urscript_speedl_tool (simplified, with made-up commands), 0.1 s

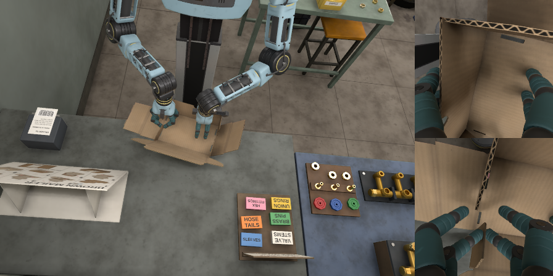R -59 1009 574, -1 99 -12, 100 0 -7, 40, tips 19 -28 131, 19 28 131, -19 7 128, -19 -8 128. L 100 1034 603, 0 98 20, -5 20 -98, 112, tips 18 66 131, 19 -66 131, -19 -67 131, -19 66 131. Base. Camera 1062, 10 89 45, 99 -12 0

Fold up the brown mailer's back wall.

right: speedl(in_tool([0.000, 0.000, 0.000, 0.00, 0.00, 0.00]), a=5)
right: rq_move(164)
right: set_thumb([0.000, 0.000, 0.000])
right: set_index([0.000, 0.000, 0.000])
right: set_middle([0.000, 0.000, 0.000])
right: set_ring([0.000, 0.000, 0.000])
left: speedl(in_tool([0.000, 0.000, 0.000, 0.00, 0.00, 0.00]), a=5)
left: rq_move(0)
left: set_thumb([0.000, 0.000, 0.000])
left: set_index([0.000, 0.000, 0.000])
left: set_middle([0.000, 0.000, 0.000])
left: set_ring([0.000, 0.000, 0.000])
set_base([0.000, 0.000, 0.00])
